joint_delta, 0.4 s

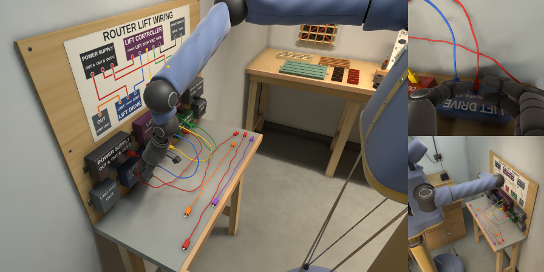R joints 88 3 -113 89 -72 -26 90, 802 119 116, 40 -10 -91, 7 99 -8, 24, tips 0 -24 159, 15 23 160, -15 23 160. Torso joints 868. Base. Camera 335 681 768, 33 -74 -58, -91 -40 0

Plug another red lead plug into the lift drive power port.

R504500506509490504510499t500500500i500500500m500500500 B500500500
